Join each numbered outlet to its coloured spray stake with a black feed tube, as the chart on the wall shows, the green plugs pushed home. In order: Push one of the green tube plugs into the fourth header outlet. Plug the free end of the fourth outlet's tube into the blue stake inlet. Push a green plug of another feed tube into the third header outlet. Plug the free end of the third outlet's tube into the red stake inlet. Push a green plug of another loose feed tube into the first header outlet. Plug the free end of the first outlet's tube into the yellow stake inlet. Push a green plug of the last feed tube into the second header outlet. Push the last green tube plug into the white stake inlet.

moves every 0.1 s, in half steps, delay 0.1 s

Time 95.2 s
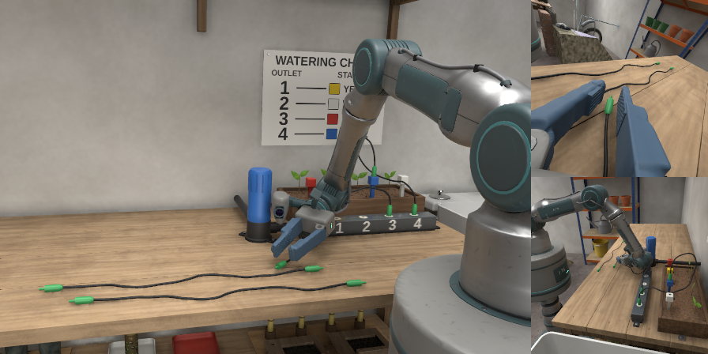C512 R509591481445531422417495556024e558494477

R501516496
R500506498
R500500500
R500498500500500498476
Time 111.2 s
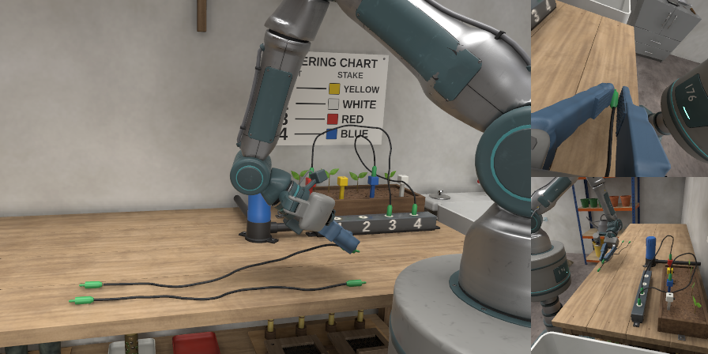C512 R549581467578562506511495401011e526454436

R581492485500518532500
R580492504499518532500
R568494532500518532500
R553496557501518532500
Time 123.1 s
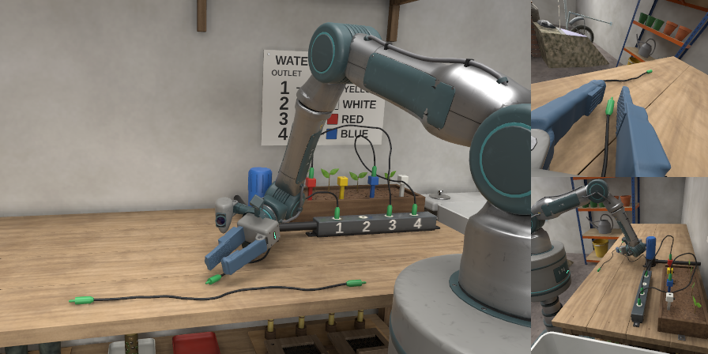C512 R476591461442531425420495560023e536490468

R502520498
R502510498
hold
R502502498
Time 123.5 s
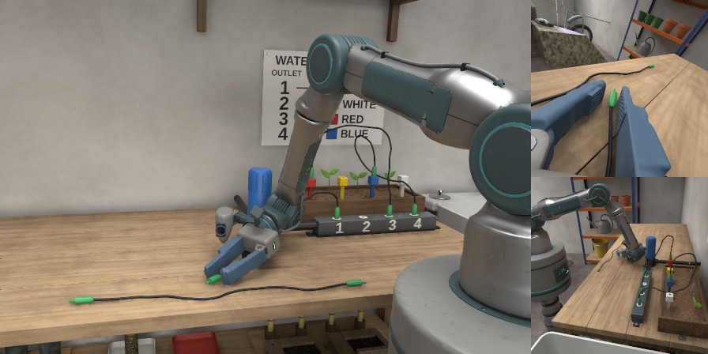C512 R475595461441531425421495561023e535493468

hold
R502502498502500500477
hold
hold
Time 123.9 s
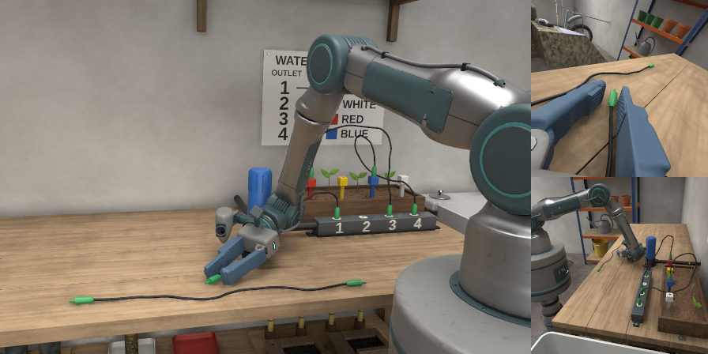C512 R476595461441531425420496560022e535493468

hold
hold
hold
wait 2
R510484499502500498500
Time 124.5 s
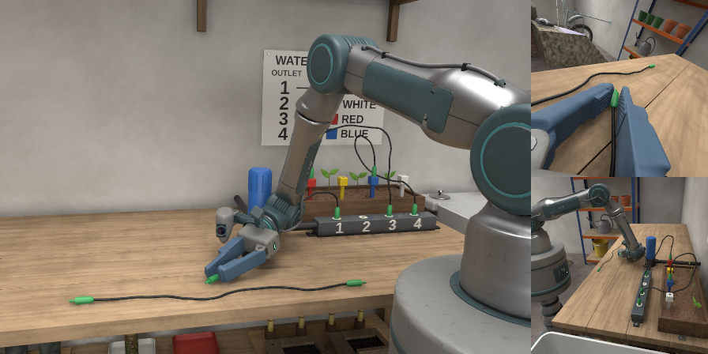C512 R476595461441531425420495560011e535493468

R522464499506502496500
R540440505514500490500
R552428514520500484500
R559422531526500480500
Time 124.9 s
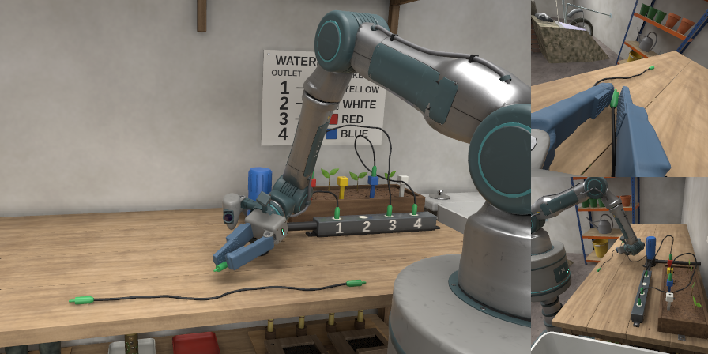C512 R483585462443542429421495561011e541477465

R560426549526498480500
R557434566525498479500
R553446578525500480500
R552450586527500480500
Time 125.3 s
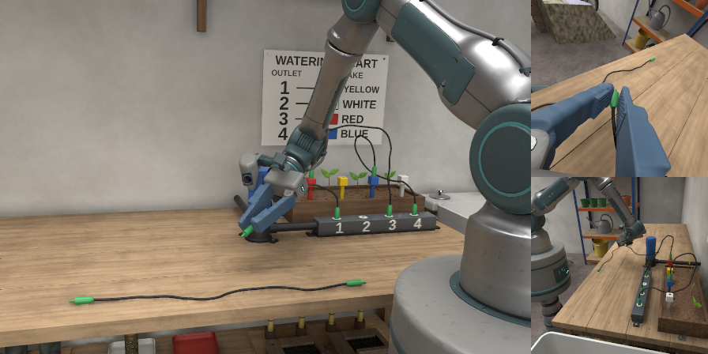C512 R493573473449560438420495560011e548462459

R551452588527500479500
R550454589527500479500
R550454589527500478500
R550452592529500479500
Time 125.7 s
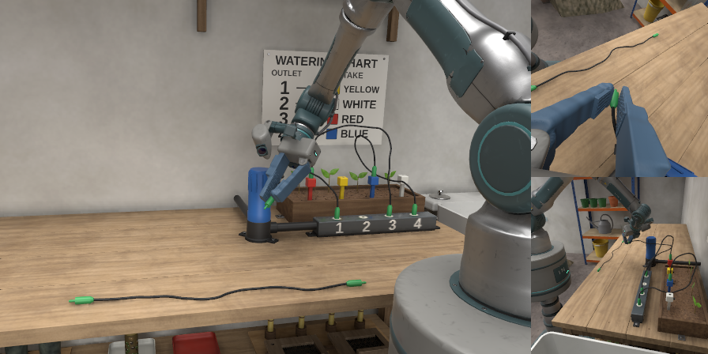C512 R505562494461579453420496559011e556453454

R551452591529500478500
R550452589529500478500
R550452589527502479500
R552452591527502479500
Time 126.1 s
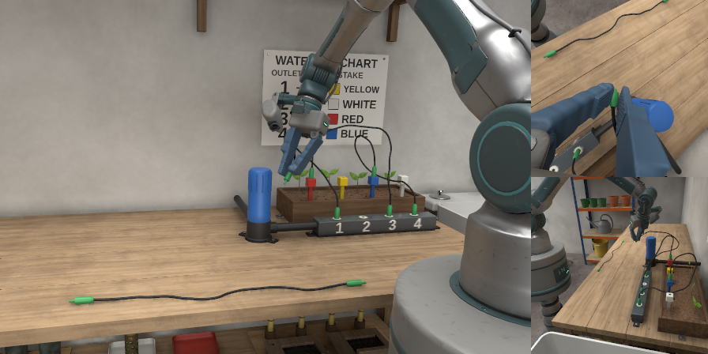C512 R515552514473591470419496559011e559450453

R553452592529500478500
R551452591528500478500
R551452591530502479500
R556456590530502479500
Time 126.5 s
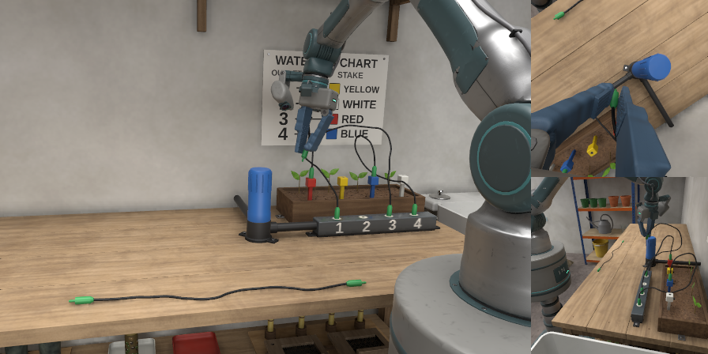C512 R525544531486598486419497558011e560450453

R561462589529500479500
R568476586529500479500
R575492582529500479500
R575524572529502479500
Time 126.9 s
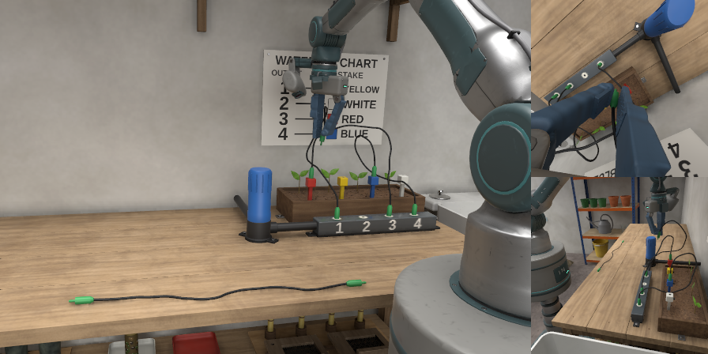C512 R540538552502600508418496557011e562453456

R568552562528502480500
R554564548526500481500
R540560535523500484500
R526546523516500488500
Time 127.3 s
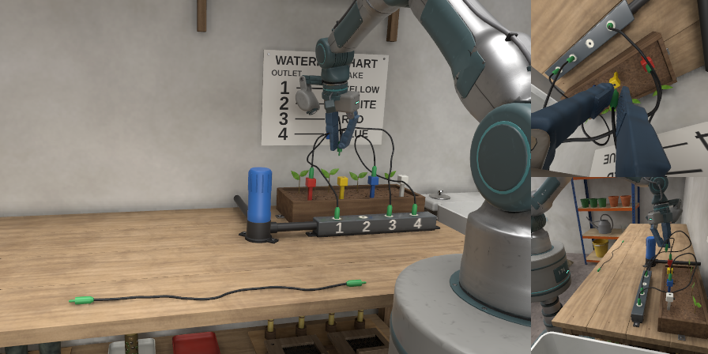C512 R552550563514596525418497557011e563455459

R518534514
R509518506503500498500
hold
R500498497
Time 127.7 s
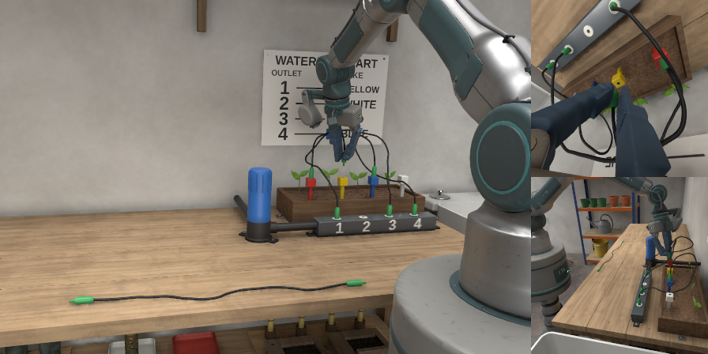C512 R554555565517594529418497557011e563457460

hold
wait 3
R499498496
hold
hold
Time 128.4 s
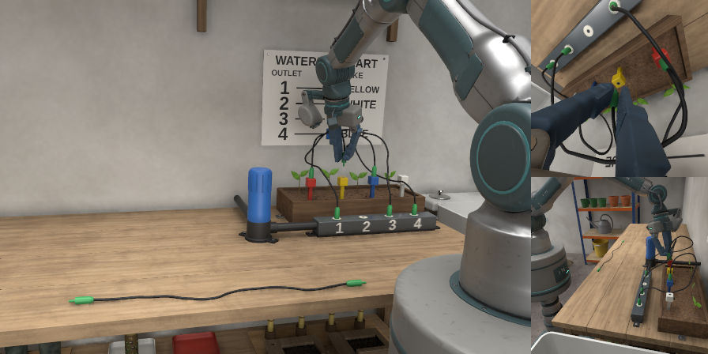C512 R554555565517594529418497557011e563457460

hold
R499522506
R498544511
R501542512
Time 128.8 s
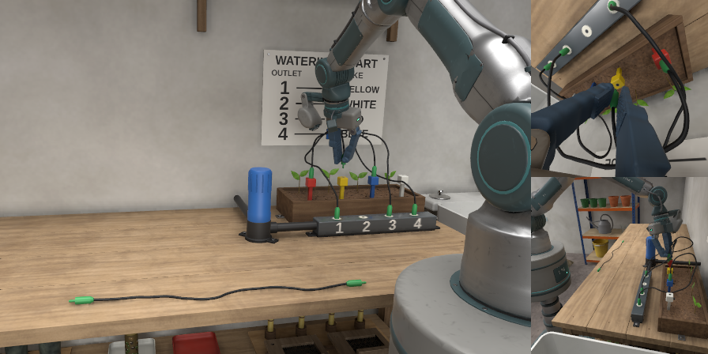C512 R554560566517594528418497557011e563461463

R504518509
R505504504
R504504502
R503506500
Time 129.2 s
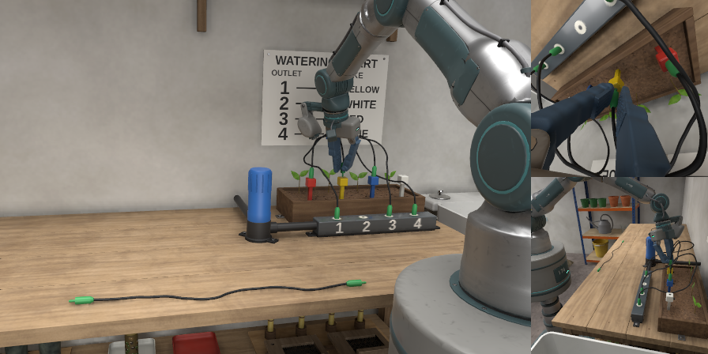C512 R554563568517594529418497557011e563463465

R502508499
hold
hold
hold
R500508497
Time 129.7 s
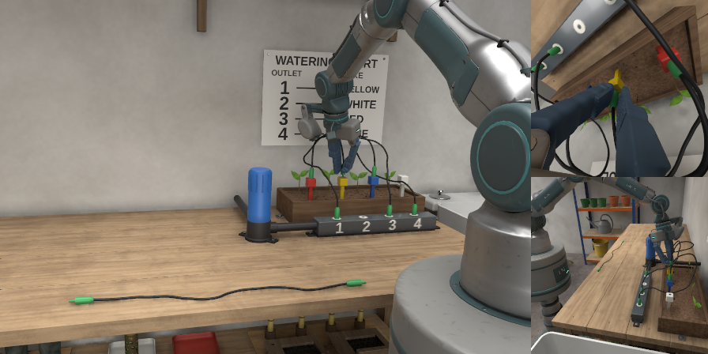C512 R554564568517594529418497557011e563463465

R500514497
R500518497
R500520497
R500522497
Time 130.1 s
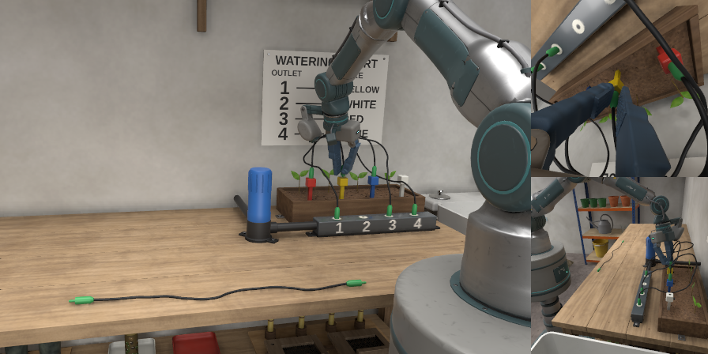C512 R554565568517594530418497557011e562464465

R502524496
hold
hold
R500506497
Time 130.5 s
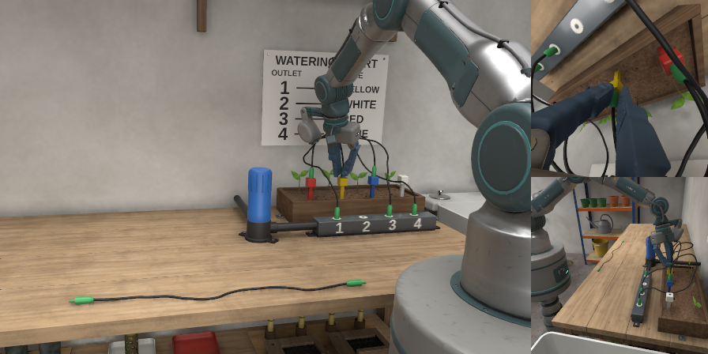C512 R554566568517594530418496557011e562464465

R500498497
R500496497
hold
hold
hold
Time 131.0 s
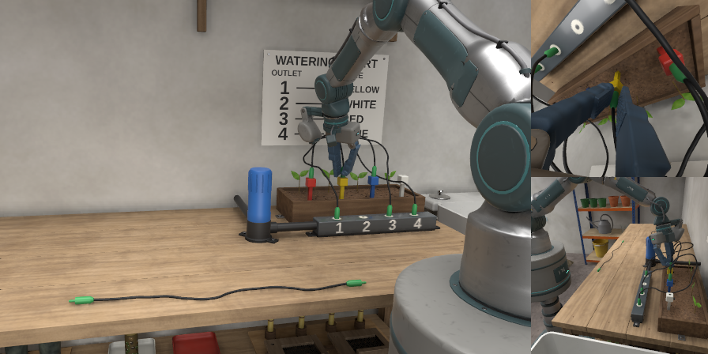C512 R554566568517594529418497557011e563464465

R500494497
hold
hold
R500494497500500500512
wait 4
